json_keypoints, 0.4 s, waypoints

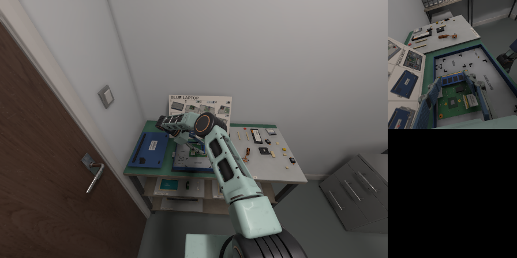R 583 117 58, -1 -75 -66, -100 2 0, 67. Base. Head 2 43. Camera 3 138 753, 73 3 -68, 3 -100 0
{"arm": {"points": [584.2, 206.2, 137.8, 626.3, 115.9, 58.1, 539.4, 117.3, 58.0]}, "base": [0.0, 0.0, 0.000], "head": [0.035, 0.751]}

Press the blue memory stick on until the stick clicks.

{"arm": {"points": [584.1, 205.9, 130.5, 625.5, 115.7, 50.7, 540.2, 117.1, 50.5]}, "base": [-0.2, -0.1, 0.000], "head": [0.037, 0.751]}
